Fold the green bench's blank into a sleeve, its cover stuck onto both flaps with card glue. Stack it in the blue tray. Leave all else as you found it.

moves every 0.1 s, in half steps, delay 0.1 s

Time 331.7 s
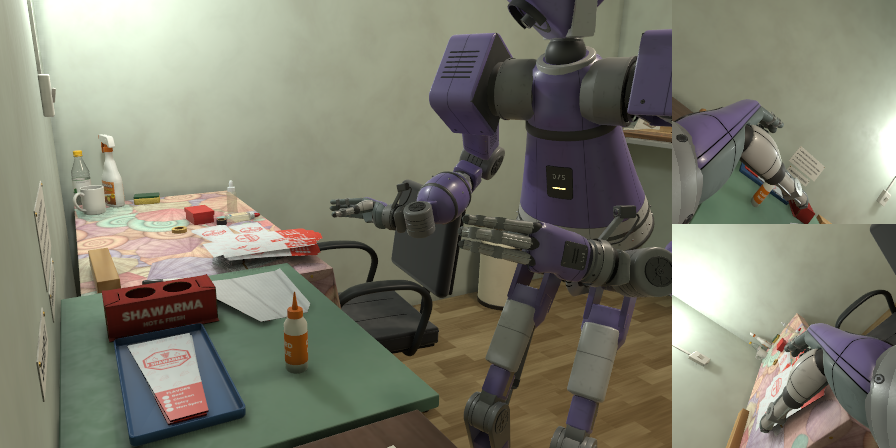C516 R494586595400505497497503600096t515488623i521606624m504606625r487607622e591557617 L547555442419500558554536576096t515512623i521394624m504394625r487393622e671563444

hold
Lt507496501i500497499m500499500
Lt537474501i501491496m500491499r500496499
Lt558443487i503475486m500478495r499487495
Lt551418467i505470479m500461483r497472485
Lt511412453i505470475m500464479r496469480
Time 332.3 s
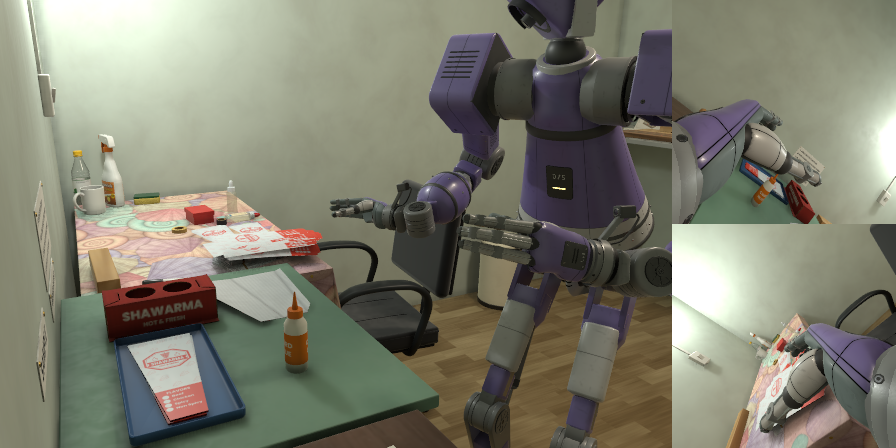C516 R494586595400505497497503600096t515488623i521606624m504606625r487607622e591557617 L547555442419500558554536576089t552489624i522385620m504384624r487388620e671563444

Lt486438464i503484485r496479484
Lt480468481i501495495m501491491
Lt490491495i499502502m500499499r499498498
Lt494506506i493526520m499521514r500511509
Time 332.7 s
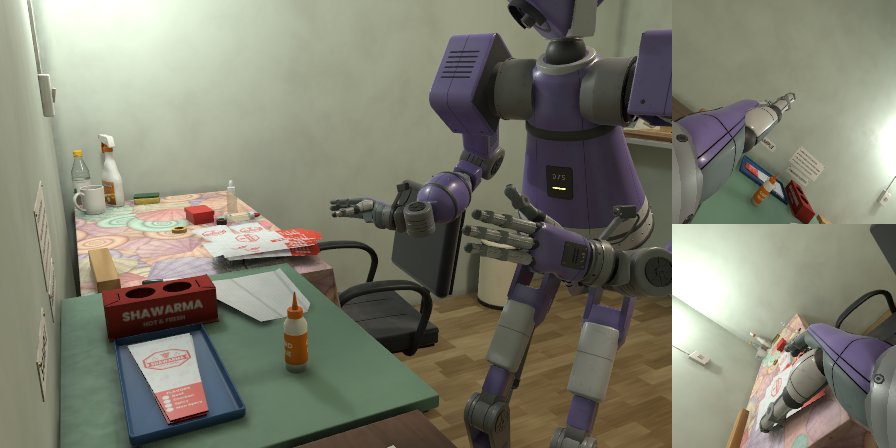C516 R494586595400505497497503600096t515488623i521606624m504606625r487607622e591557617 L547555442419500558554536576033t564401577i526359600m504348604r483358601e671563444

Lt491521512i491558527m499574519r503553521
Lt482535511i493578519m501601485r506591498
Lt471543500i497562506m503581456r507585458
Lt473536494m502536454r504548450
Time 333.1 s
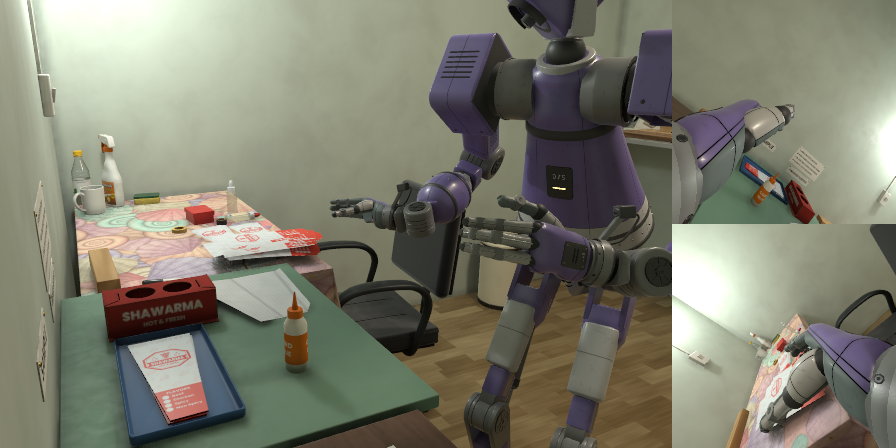C516 R494586595400505497497503600096t515488623i521606624m504606625r487607622e591557617 L547555442419500558554536576000t550418588i517413629m504420621r486412620e671563444

Li500510498m501507478r502512468
Lt490511498i500503499m501501494
Lt497502497i500503499m500500498r500500494
Rt507504501i500503499m500501500 Lt497502498i500505498
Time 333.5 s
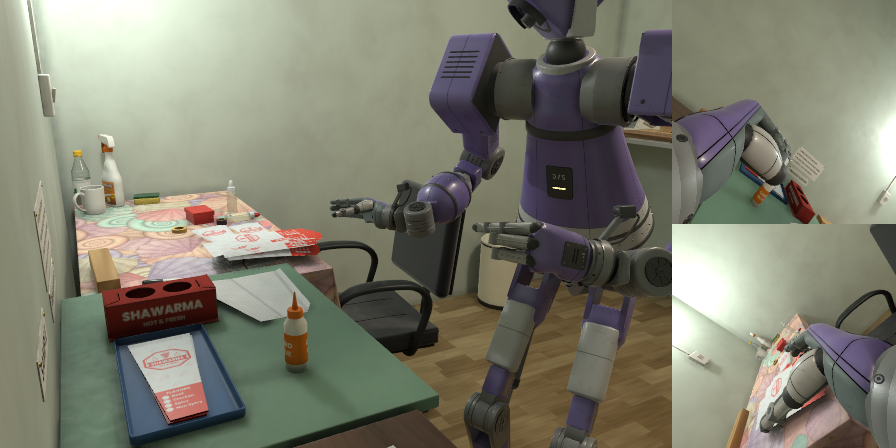C516 R494586595400505497497503600096t515488623i521606624m504606625r487607622e591557617 L547555442419500558554536576000t524454583i517447626m506456576r490460570e671563444

Rt537527501i501509496m500509499r500504499 Lt498501498m500500499
Rt558557487i503525486m500522495r499513495 Li501504499
Rt551582467i505530479m500539482r497528485 Li500501500
Rt511588453i505530475m500535479r496531480
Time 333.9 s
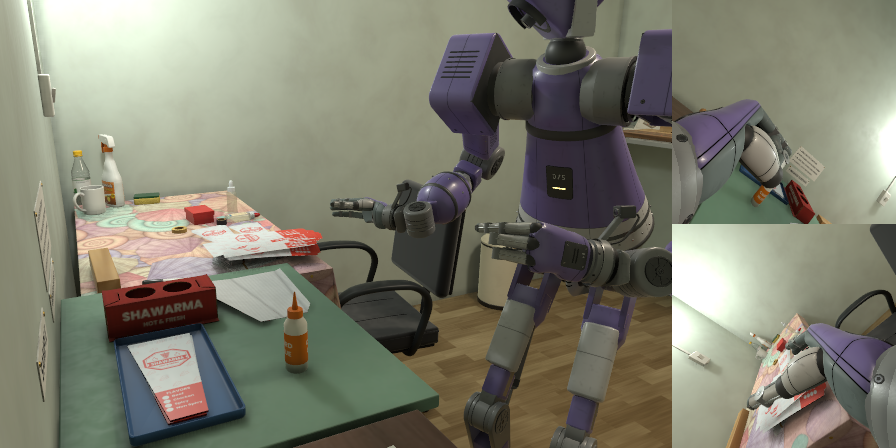C516 R494586595400505497497503600089t552512624i522615620m504616624r487612620e591557617 L547555442419500558554536576000t521455581i517452624m506456574r490460566e671563444

Rt486562464i503516485m501522484r496522484
Ri501505495m501507493r498509492
Rt488509496i499498502m500499501
Rt494494506i493474520m499473518r500489509
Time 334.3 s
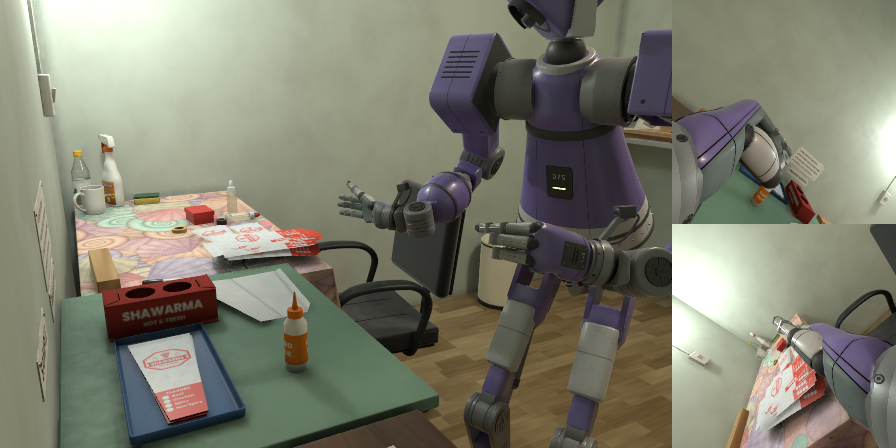C516 R494586595400505497497503600033t564599577i526641600m504651604r483642601e591557617 L547555442419500558554536576000t521455581i517452624m506456574r490460566e671563444

Rt492479512i491442527m499427517r502450520
Rt482465511i493422519m501401481r505410499
Rt471456500i497438506m503424453r507414460
Rt473464494m502466455r506450446
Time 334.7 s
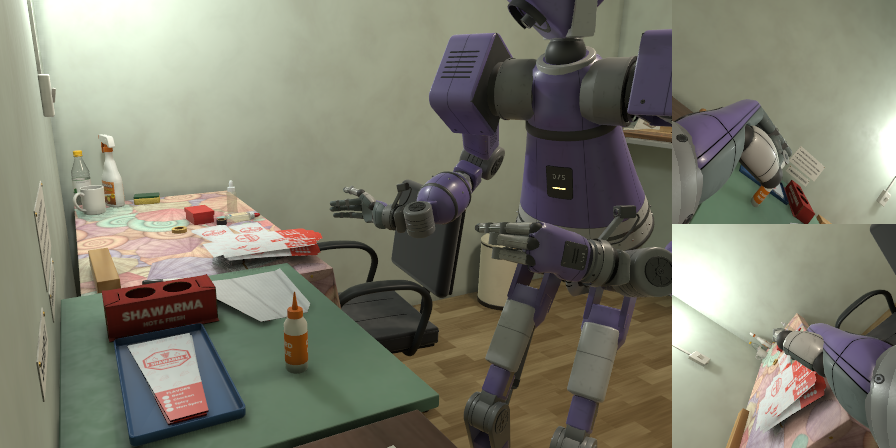C516 R494586595400505497497503600000t551582588i517587629m504577620r484590620e591557617 L547555442419500558554536576000t521455581i517452624m506456574r490460566e671563444

Rt482478493i500490498m501494479
Rt491491497i500494498m500499494r500499488
Rt497498498i501494498
Rt497497498 B501499496
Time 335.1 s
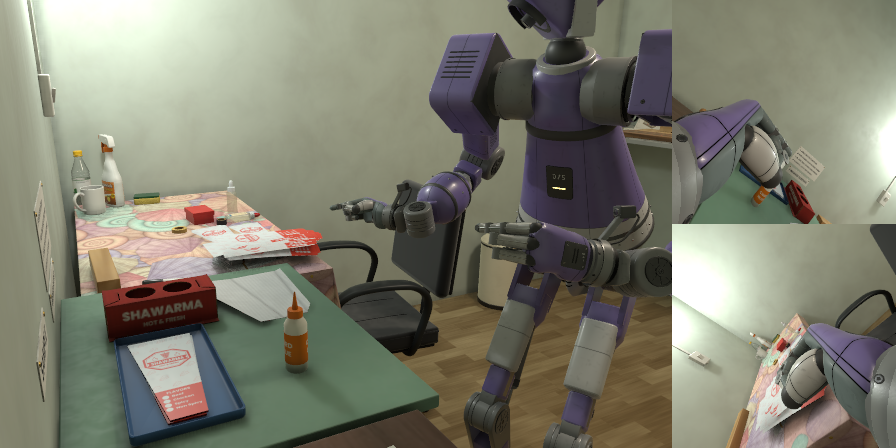C516 R494586595400505497497503600000t524547582i517553626m506544575r490540567e591557617 L547555442419500558554536576000t521455581i517452624m506456574r490460566e671563444

Ri500497499 B504497486
Ri500499500 B509494471
B514491456
B517488445
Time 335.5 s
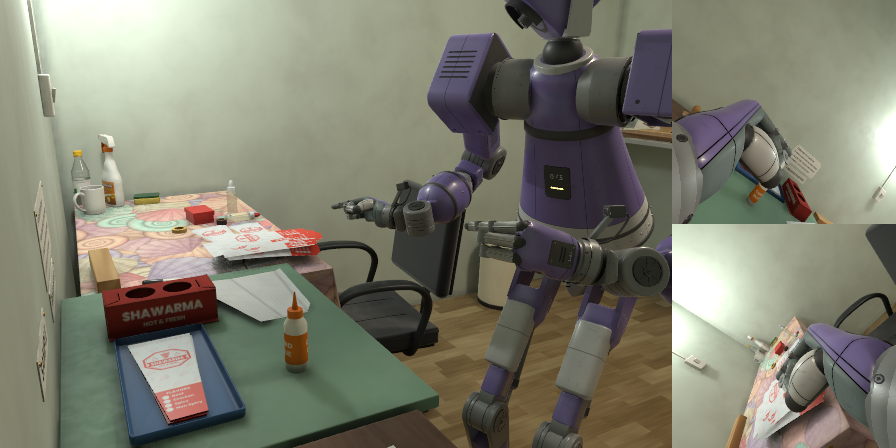C516 R495585600400504501501503600000t521544580i517548624m506543574r490540567e592557618 L542555444421500561557536574000t521456581i517452624m506456574r490460566e666563442

B519485435
B521484428
B523483423
B523483425
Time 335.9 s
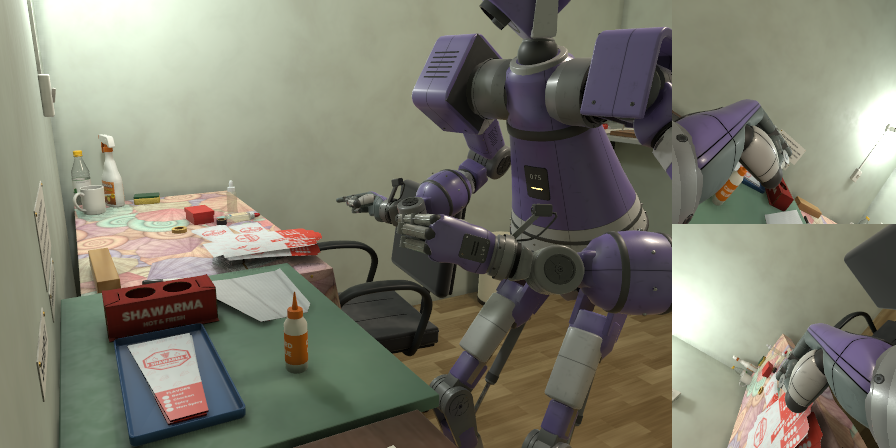C516 R499586619402505519519503598000t521544580i517548625m506543574r490540567e598557619 L516555458433500575569536562000t521456581i517452624m506456574r490460566e638563432

B522483427
B520485433
B518487439
B514489450
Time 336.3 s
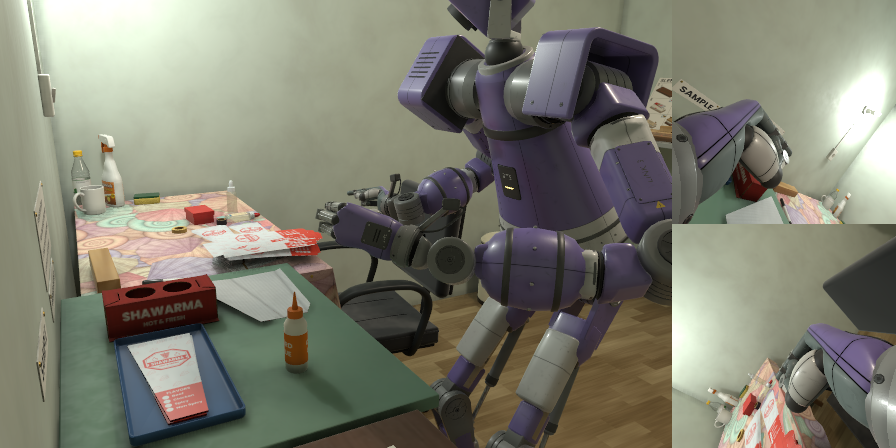C516 R507586640408505539539503592000t521544580i517548625m506543574r490540567e604557619 L490555478451500587581536546000t521456581i517452624m506456574r490460566e604563428

B510492464
B506496479
hold
hold
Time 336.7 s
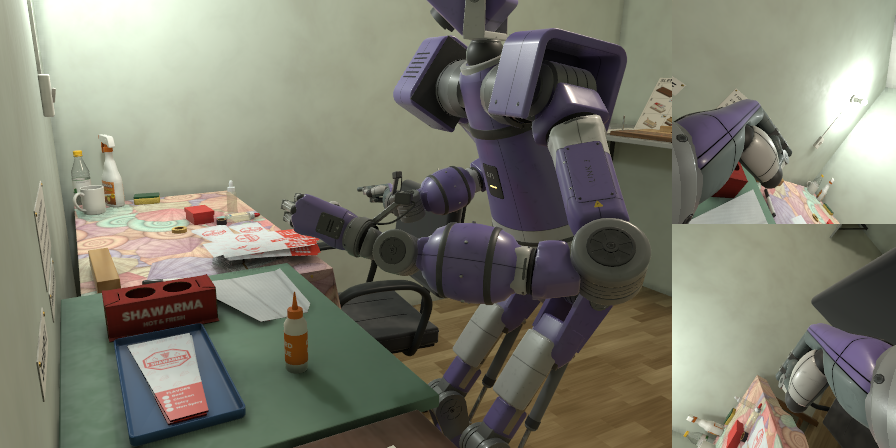C516 R513586651413505549549503587000t521544580i517548625m506543574r490540567e607557619 L478555492461500592586536537000t521456581i517452624m506456574r490460566e585563429

hold
hold
hold
hold
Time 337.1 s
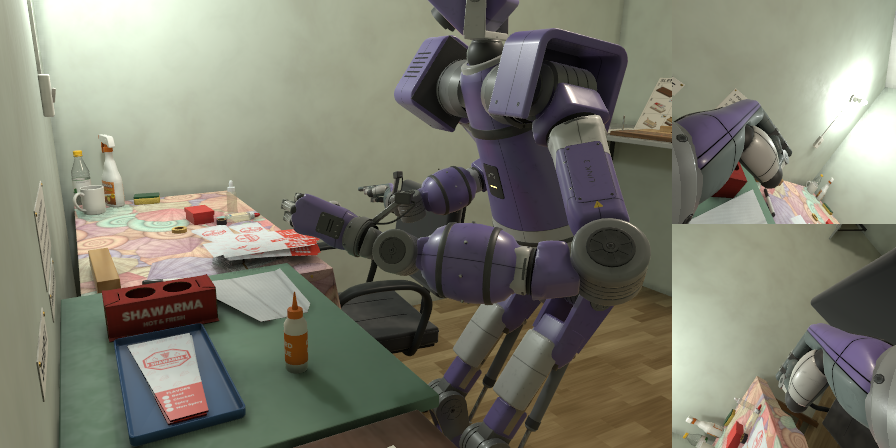C516 R513586650413505549549503587000t521544580i517548625m506543574r490540567e607557619 L479555492461500592586536537000t521456581i517452624m506456574r490460566e586563429

hold
hold
R492500496500496500500
R476500490500490500500e494506502
R458500480500482500500e490512499
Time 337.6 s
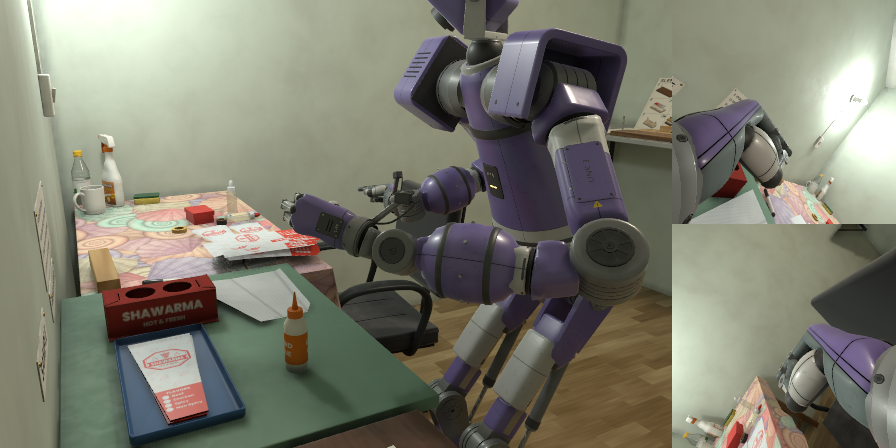C516 R513586650413505548549503587000t521544580i517548625m506543574r490540567e607557619 L478555492461500592586536537000t521456581i517452624m506456574r490460566e586563429

R442500471502474499500e486514500
R426498458503466501500e479518502
R412494444504458499500e473520503
R404492429507452500500e469524504
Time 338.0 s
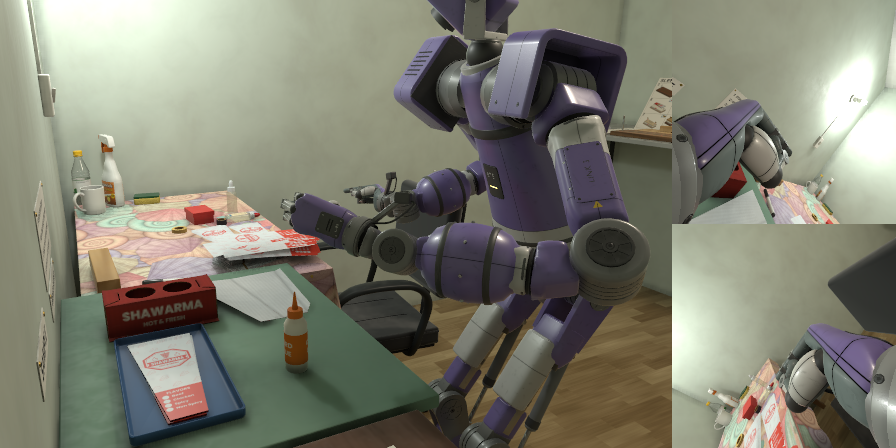C516 R501585643405504532532502595000t521544580i517548625m506543574r490540567e604561619 L478555492461500592586536537000t521456581i517452624m506456574r490460566e585563429

R397488415510446501500e463526503
R396484399514440500500e459528503
R399478385519434499500e455526504
R406480375525432498500e452526504
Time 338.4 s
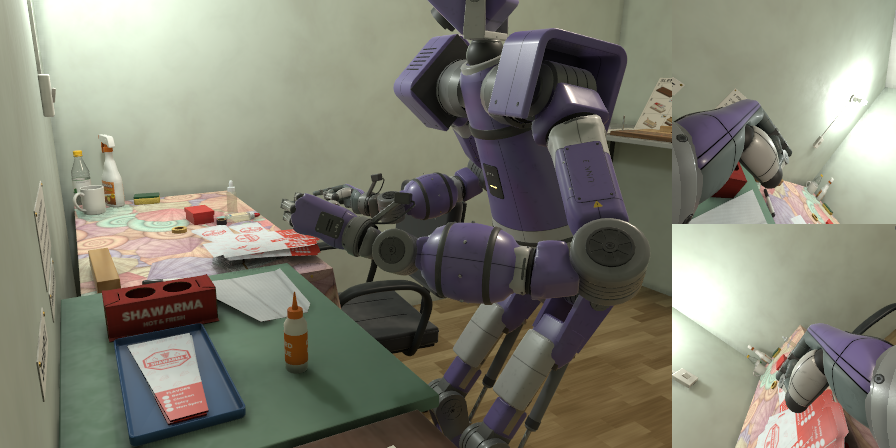C516 R479583625400503495495495600000t521544580i517548625m506543574r490540567e596567619 L478555492461500592586536537000t521456581i517452624m506456574r490460566e585563429

R418478367529430500500e447526504
R432480360533428499500e445524504
R448486362538428499500e443522505
R463490366542428501500e440520504
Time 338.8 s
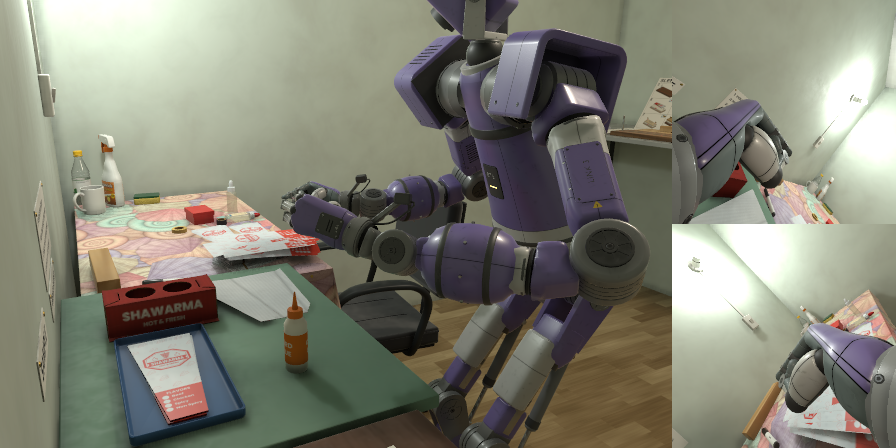C516 R462579596414509450450477583000t521544580i517548625m506543574r490540567e585573620 L478555492461500592586536537000t521456581i517452624m506456574r490460566e586563429

R477498373545430503500e437514504
R490506389547436502500e439512502
R500512403547440502500e441510501
R509516420544444501500e443508502
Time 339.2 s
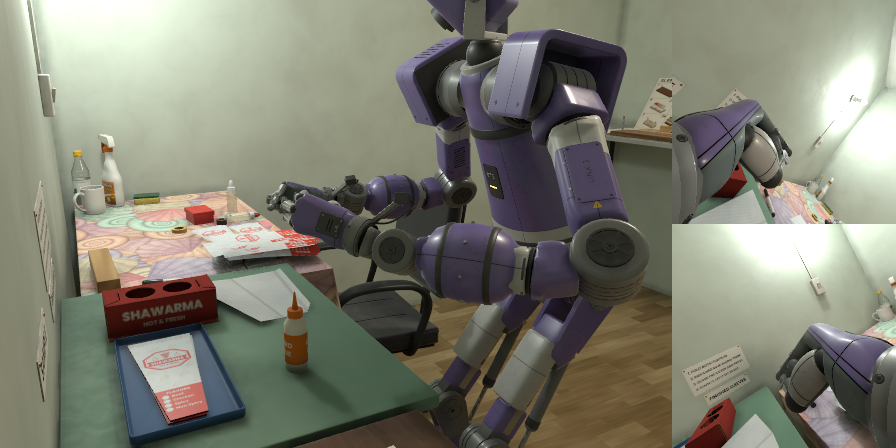C516 R457579569446530422419456539000t521544580i517548625m506543574r490540567e573577620 L478555492461500592586536537000t521456581i517452624m506456574r490460566e585563429

R513522436546446500500e445506501
R515524454544452501500e448502501
R515524468540458502500e453500502
R515524480534464501500e461500502
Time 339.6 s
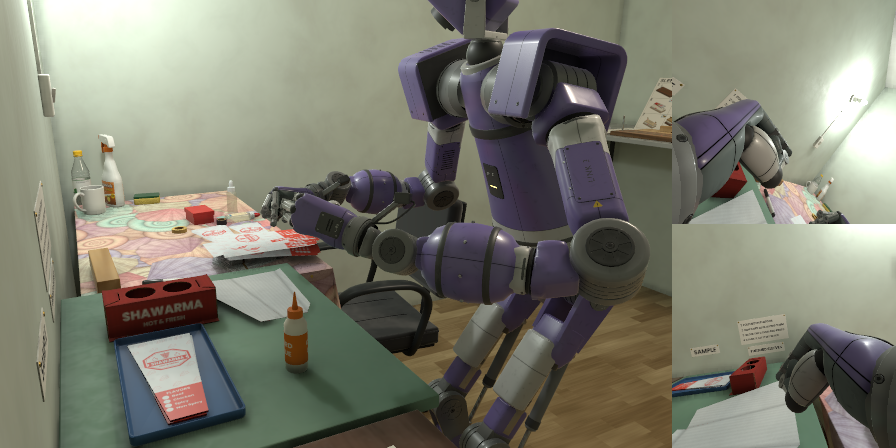C516 R460584555476556421414450492000t521544580i517548625m506543574r490540567e562578620 L478555492461500592586536537000t521456581i517452624m506456574r490460566e585563429

R514518488531470499500e464500500
R511516495525476498500e471498500
R507512500519482499500e477498501
R506508501513488501500e484498501
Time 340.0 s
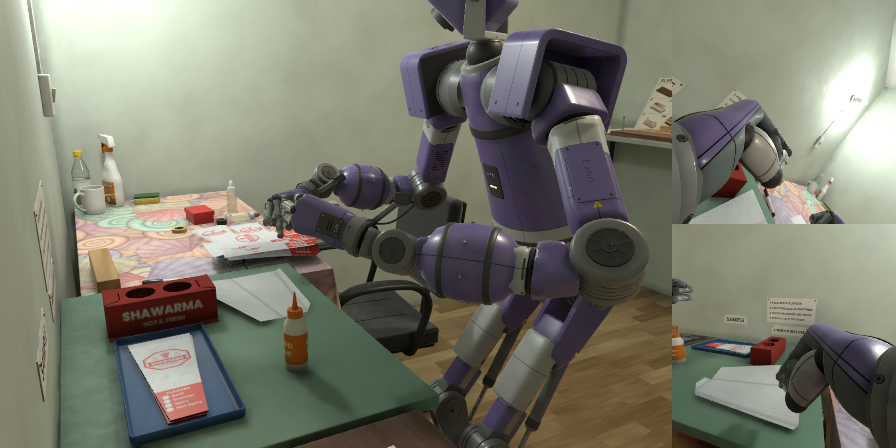C516 R464589552493572431419456462000t521544580i517548625m506543574r490540567e554578620 L478555492461500592586536537000t521456581i517452624m506456574r490460566e585563429

R503504501507492500500e490500499
hold
R500502500502500499500
hold
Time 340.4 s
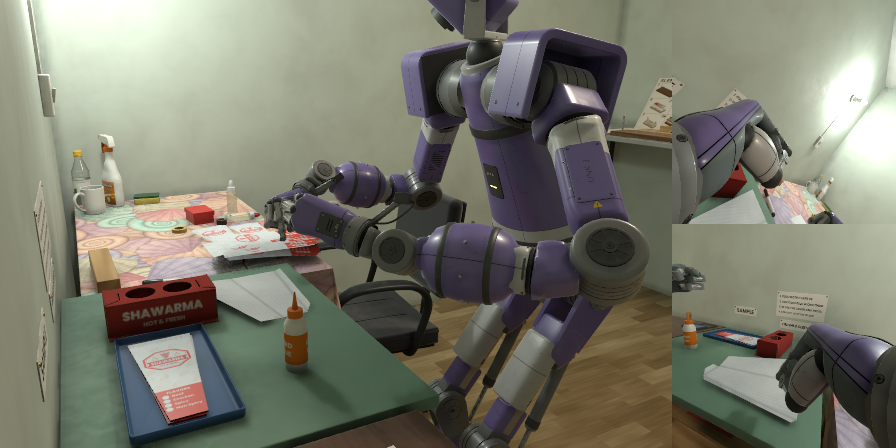C516 R465590552497576436421459454000t521544580i517548625m506543574r490540567e552578620 L478555492461500592586536537000t521456581i517452624m506456574r490460566e586563429

hold
L501508504497494495500
L499518510494488487500
L498526516491482482500
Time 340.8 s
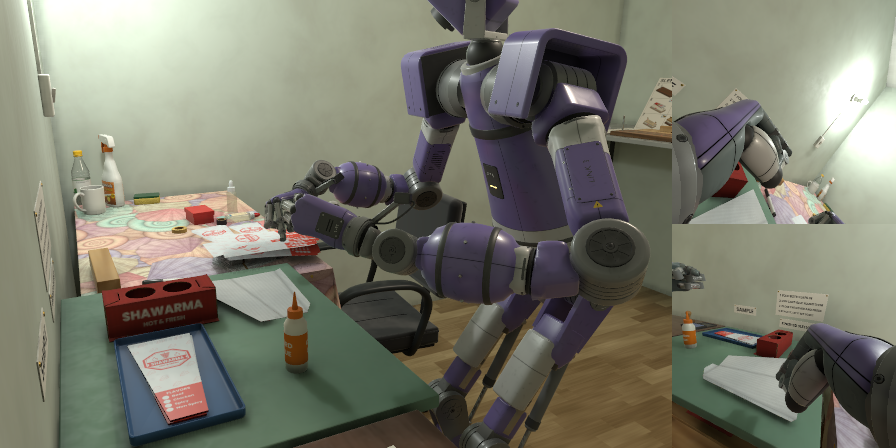C516 R464591552497577436421459455000t521544580i517548625m506543574r490540567e552578620 L478556492459501591586535538000t521456581i517452624m506456574r490460566e586563430

L496532519487478477500
L497538524485474474500
L498540526485472471500
L497540524485470471500
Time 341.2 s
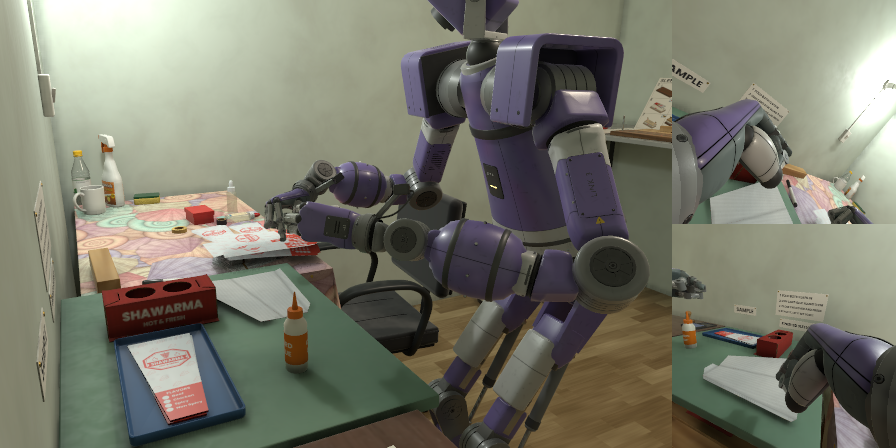C516 R465591552497577436421459455000t521544580i517548625m506543574r490540567e552578620 L477563496448516584584526548000t521456581i517452624m506456574r490460566e591573440

L495542525483470471500
L493542526483470471500
L493542526484470470500e485536599
L493542526484470470500
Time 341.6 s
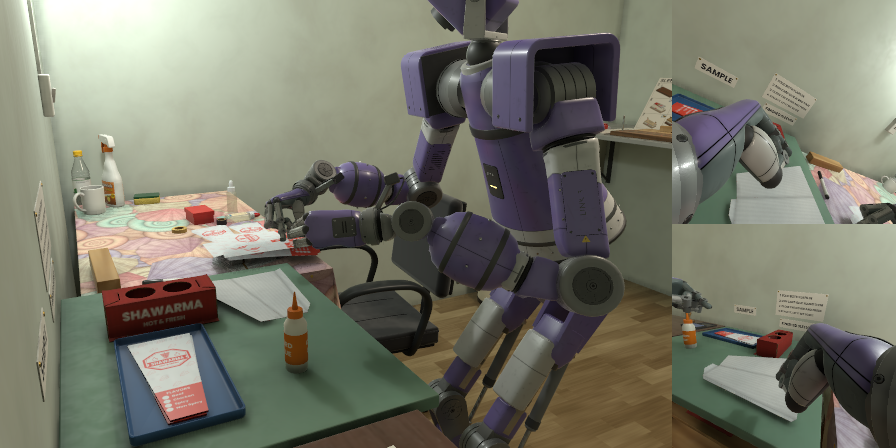C516 R465591552497577436421459455000t521544580i517548625m506543574r490540567e552578620 L476572500437537568576516563000t521456581i517452624m506456574r490460566e593584461

L495542528484472470500e471520582
R500500500 L495542528484472470500e461512560
L492540527484472470500e450506541
L492538524485474474500e446502531
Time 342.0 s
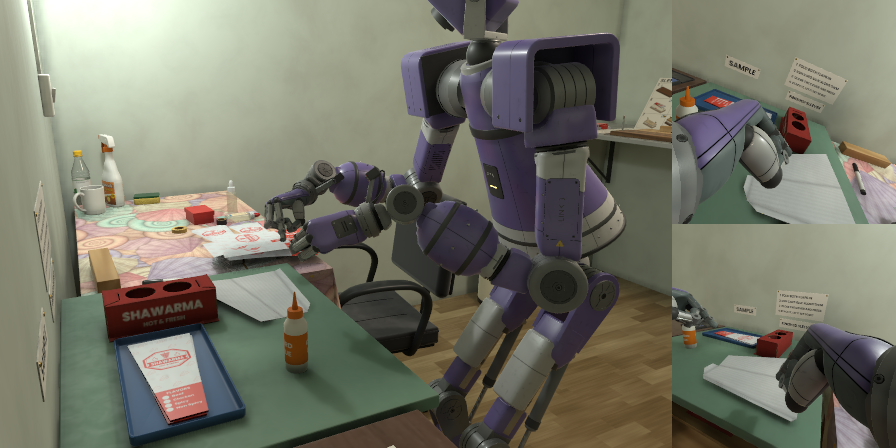C516 R465591552497577436421459455000t521544580i517548625m506543574r490540567e552578620 L475582505435557549564508576000t521456581i517452624m506456574r490460566e587588478

L492534520487476477500e450500526
L494528516489480481500e457498522
L496518512493488486500e467498515
L497510507494494492500e481498508
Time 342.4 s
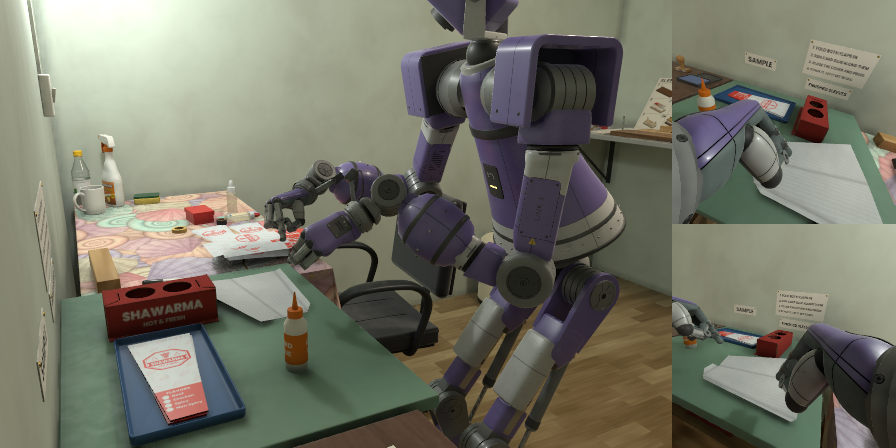C516 R464591552497577436421459455000t521544580i517548625m506543574r490540567e552578620 L474589509438572532551506586000t521456581i517452624m506456574r490460566e578589484

L499504503498498497500
hold
hold
R502504496501492504500 L495504503497502499500e492500488
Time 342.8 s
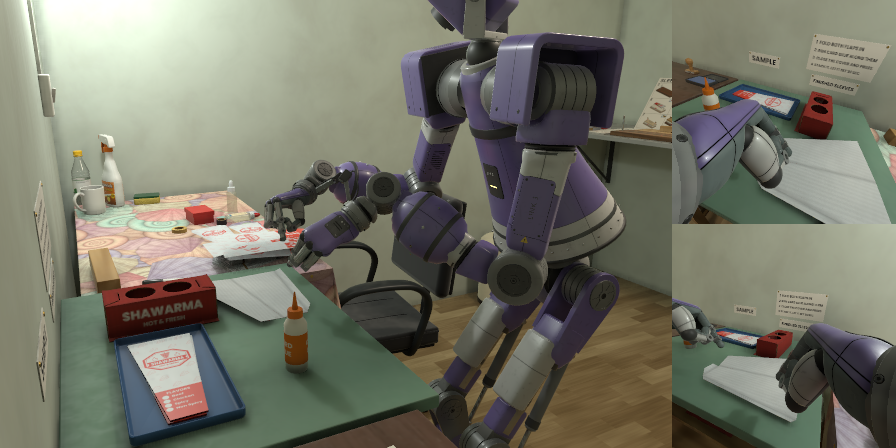C516 R464591552497577436421459455000t521544580i517548625m506543574r490540567e552578620 L473591510440575529549506587000t521456581i517452624m506456574r490460566e575588485

R503508493501484509500 L489508505496506501500e484498480
R505512489502478513500 L484512508493508500500e482496476
R505516487503472515500 L482516509493510500500e480494477
R506518484504468517500 L479520512490512499500e481494482
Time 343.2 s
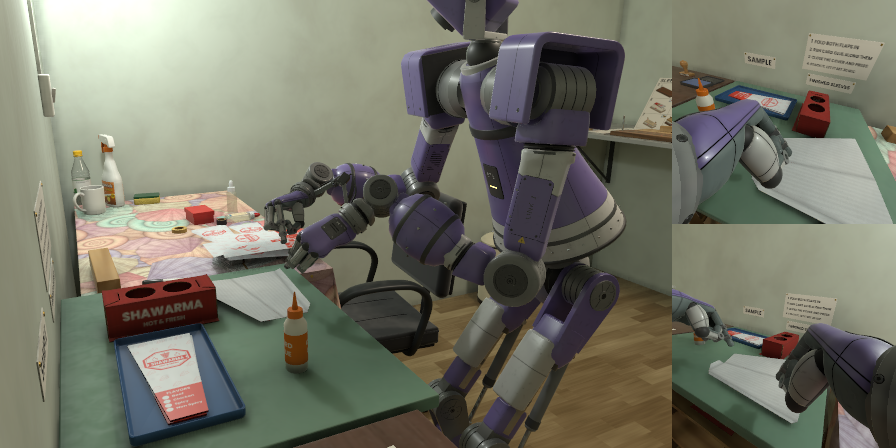C516 R465592552498577436426456449000t521544580i517548625m506543574r490540567e550578620 L472592510441575528551508586000t521456581i517452624m506456574r490460566e573588482

R508518483505466518500 L474524515488514501500e481496489
R508518483505464518500 L472528519488514501500e478494493
R508520483505464518500 L467530520487516502500
R506518484503466519500 L469530518486516500500
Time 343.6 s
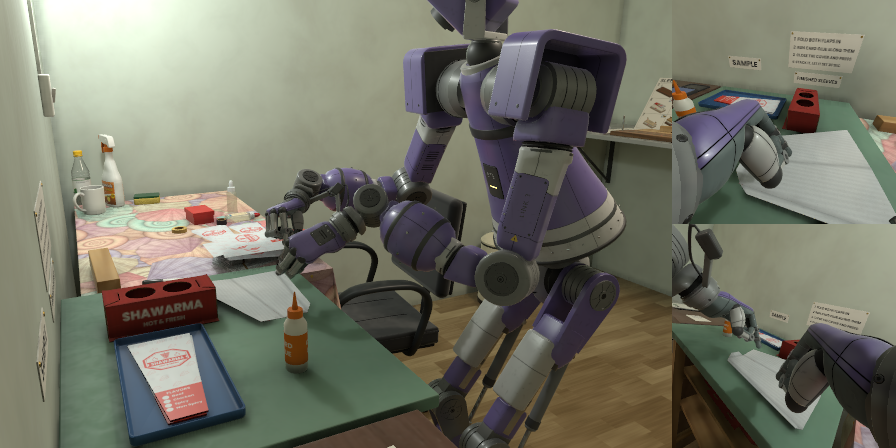C516 R467596548504579439450449430000t521544580i517548625m506543574r490540567e544578618 L466597514443578527559516579000t521456581i517452624m506456574r490460566e568587479

R509520484503466519500 L474530515486516500500
R509518482505464518500 L480528513488514501500
R509518482505464518500 L483524511488514501500
R508518483504466517500 L488524508493510500500
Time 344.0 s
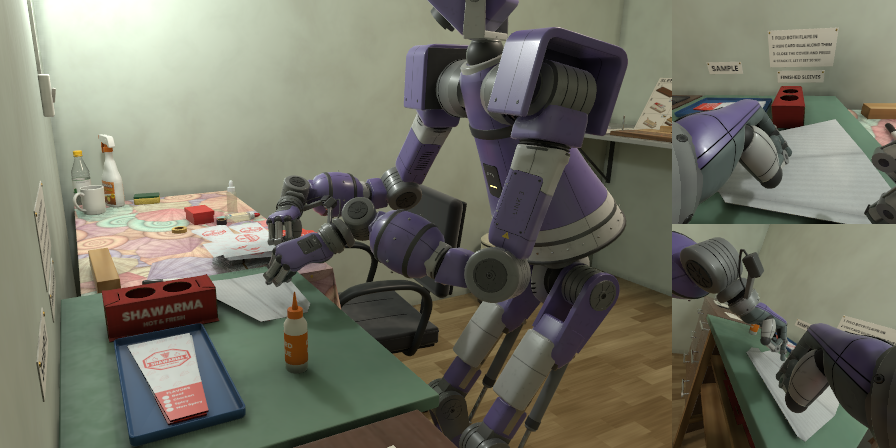C516 R469600544508582443476446419000t521544580i517548625m506543574r490540567e537577615 L461604517446580526568523570000t521456581i517452624m506456574r490460566e564585478

R508520483504466517500 L492526506496506501500
R508518483504468517500 L495526503
R507516486504470517500 L497524502
R507512488503476512500 L498520501500502500500
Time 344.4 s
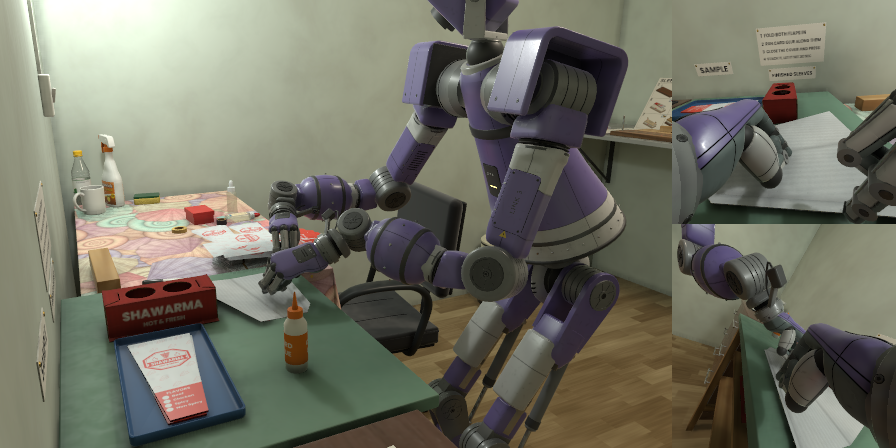C516 R471604541510585448504447415000t521544580i517548625m506543574r490540567e529576611 L459609519447581525571526565000t521456581i517452624m506456574r490460566e563585478

R504508492501482509500 L498516501i500501500
R502506496501492504500 L502518499
R499502498501498502500
Li500499500
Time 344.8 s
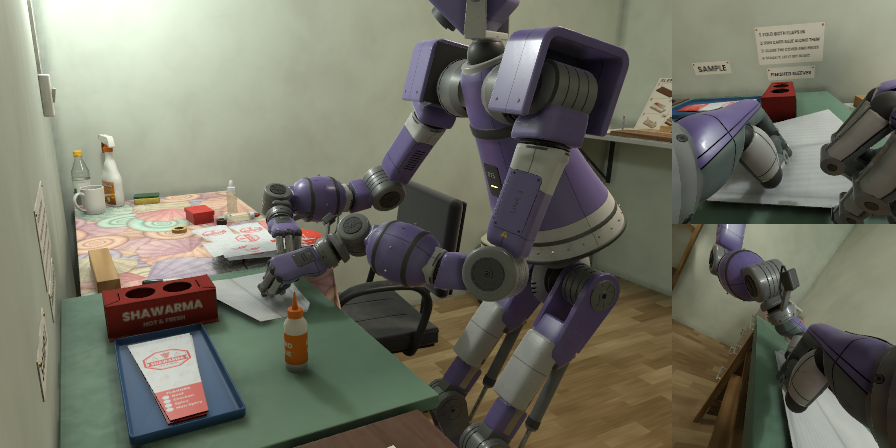C516 R472606539511586451519449416000t521544580i517548625m506543574r490540567e525576609 L458610519446580526571527565000t521456581i517453624m506456574r490460566e563585478

hold
R498502501
R498510501 L500518500i500499500
R498520504 L500522500
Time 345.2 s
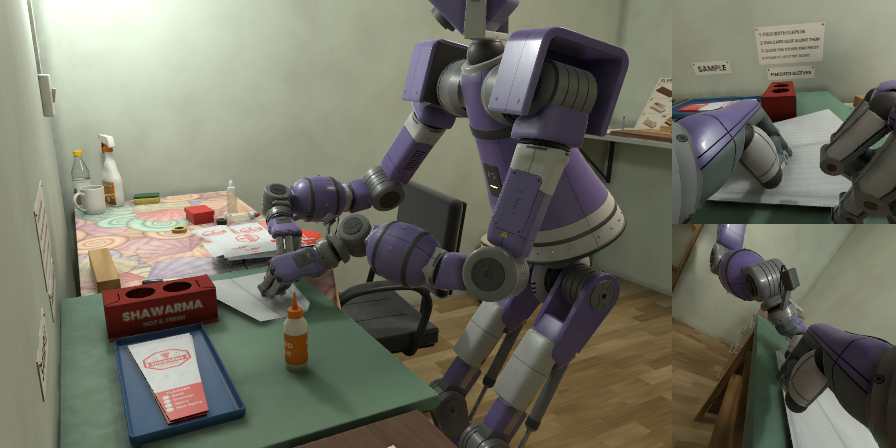C516 R472607539511587451519450416000t521544580i517548625m506543574r490540567e525576609 L458610519446580526571527565000t521456581i518453624m506456574r490460566e563585478

R497524502 Li499499500
R497522502
R492512498 L503522501499498496500
R488504496
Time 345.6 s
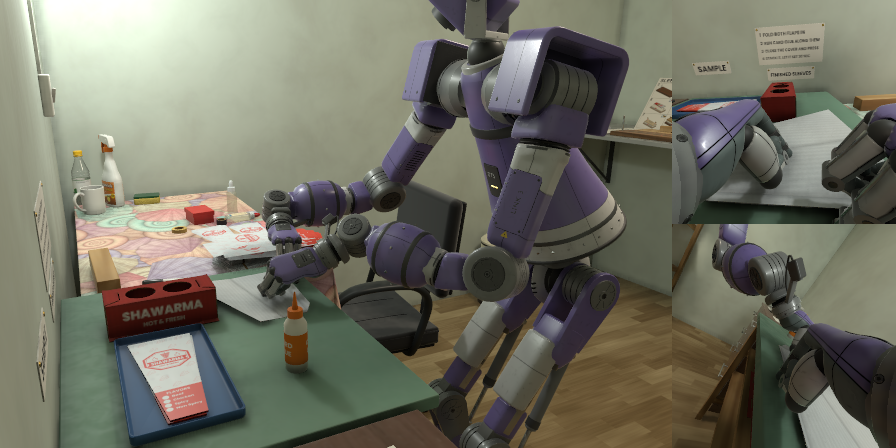C516 R471611540511586451519450416000t521544580i517548625m506543574r490540567e526576608 L458610519446580526571528565000t521456581i518454624m506456574r490460566e563585478

R487502495
R487500495 L502522499
R488494496 Li499498501
R488492496
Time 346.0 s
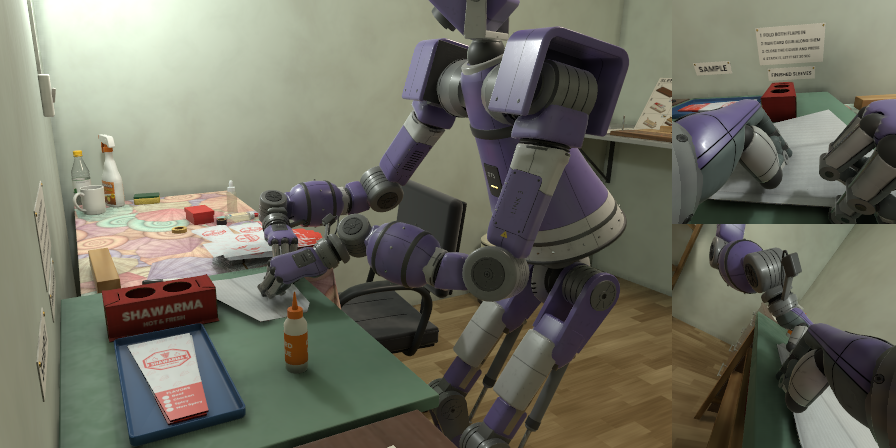C516 R469611539511586451519450416000t521544580i518548625m506543574r490540567e524576607 L458610519445580525571528565000t521456581i517454624m506456574r490460566e563585479

R488490496i499500500
R487490495 Li499497501
R484490494
R484492494
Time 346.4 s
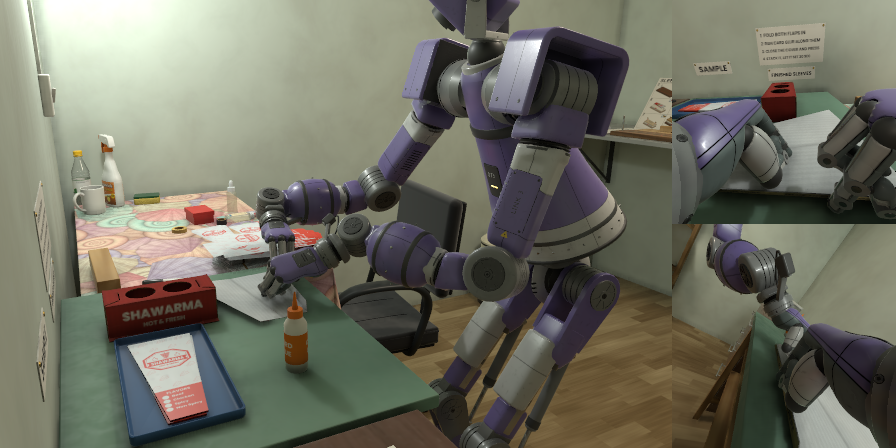C516 R468609538511587451519450416000t521544580i517547624m506543574r490540567e522575606 L458610519445580525571528565000t521456581i517453624m506456574r490460566e563585479

R484496494 Li499497501
R484500494i499502500
R485504496
R488508496
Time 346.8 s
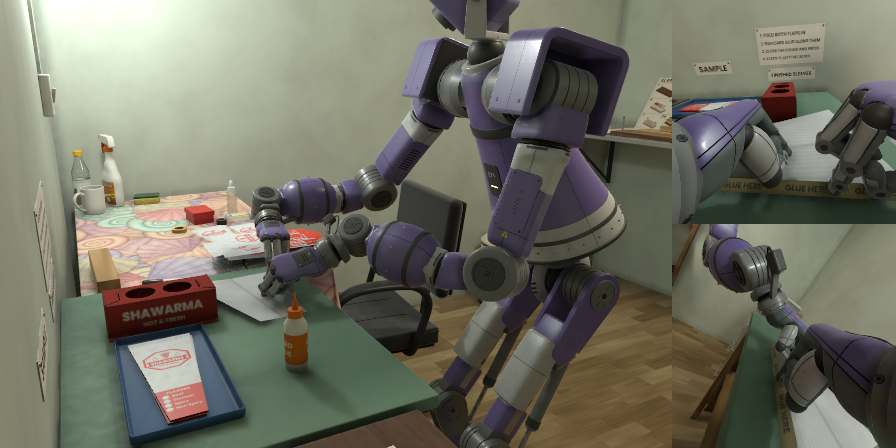C516 R465608537511586451519450416000t521544580i517546624m506543574r490540567e520574605 L459610519445580525571528565000t521456581i517452625m506456574r490460566e563585479

R492514498i499503501
R494518499
R500520500i499504501
R503520501i499502501 L500522500
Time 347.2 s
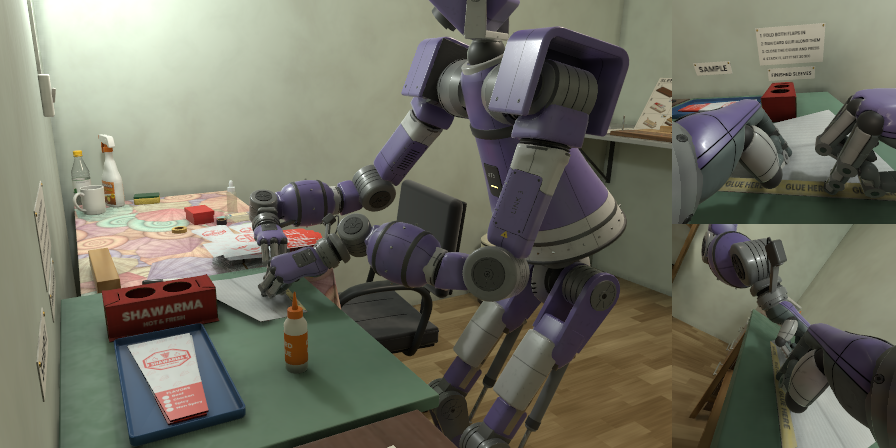C516 R464610537511586451519450416000t521544580i517547624m506543574r490540567e518574603 L458610519445580525571528565000t521456581i517452624m506456574r490460566e563585479

R503524501 L500506500499496496500e494500499
R502528499 L502490496501492497500
L509468484500486500500
R504528495i499500500 L520452472501482504500i500501500
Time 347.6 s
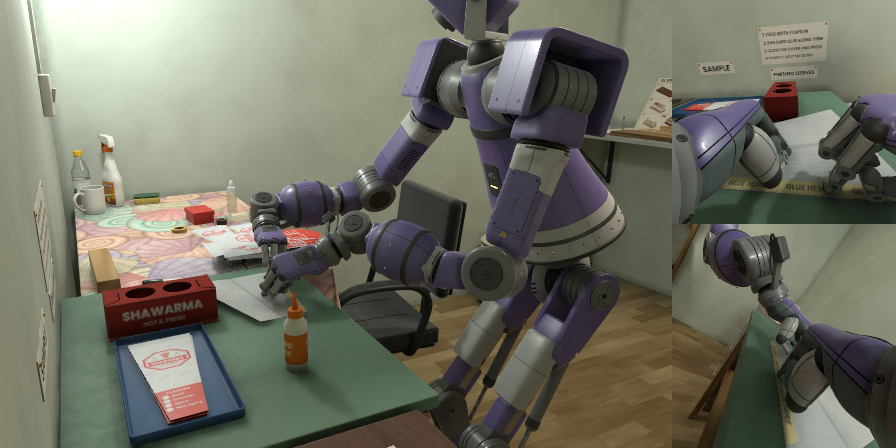C516 R464611537511586450519448416000t521544580i517551626m506543574r490540567e519574603 L459609519445581523569527568000t521456581i517450625m506456574r490460566e563585479

L536466449501478504500i500502499
Ri500499500 L550486430499478506500e550506474
R503528493i500497499 L556496422499478506500i500501500e558504464
Ri500496499 L552500424501478504500e555502468
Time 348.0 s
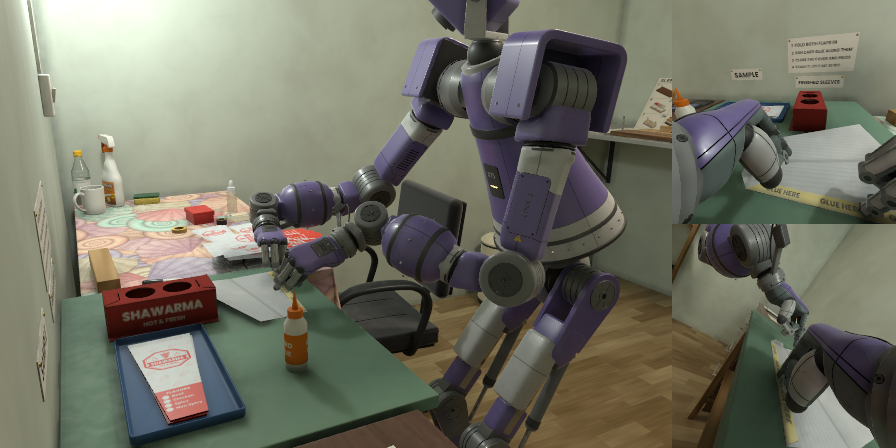C516 R464611538511586449519448417000t521544580i517552626m506543574r490540567e519574603 L468602507440578514557530577000t521456581i517452624m506456574r490460566e570587477

L548506432499480503500e551502473
Ri500496499 L539510440499484503500
Ri500495498 L525520459499490503500
Ri501495498 L513526477
